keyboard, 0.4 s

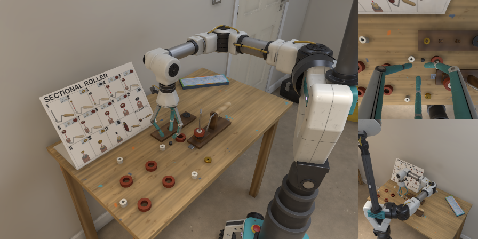R -36 695 847, 2 100 -1, 95 -1 30, 39, tips 0 -26 200, 23 13 200, -22 13 199. Base. Camera 1555, 0 59 80, 100 -1 0

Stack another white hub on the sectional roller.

> a17 f23 s6 e1
